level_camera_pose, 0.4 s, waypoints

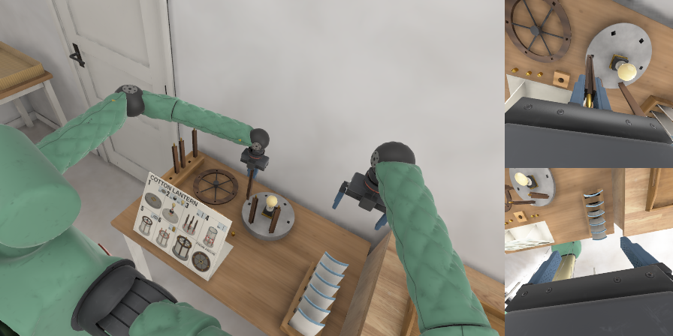R 359 632 449, 0 100 0, 87 0 -50, 110. L 111 967 865, 0 100 0, 90 0 -44, 15. Base. Camera 1981, 8 73 68, 99 -11 0
R590658362500600500587500450110 L528742466500600500590500456015 B500500500

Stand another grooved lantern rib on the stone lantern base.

R589658362 L530747464500600500590500457000
